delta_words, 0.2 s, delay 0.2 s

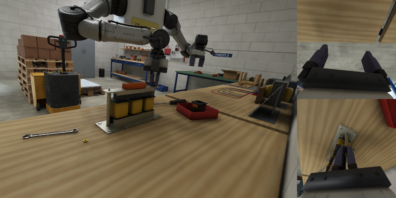R 35 106 629, 0 100 0, 99 0 -15, 9. L 362 25 1137, 0 100 0, -81 0 -58, 94. Base. Camera 252, 3 27 96, 100 -10 0

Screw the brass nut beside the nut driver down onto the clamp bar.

R near 1 cw 48 close 9 L near 1 tipaway 0 B500500500
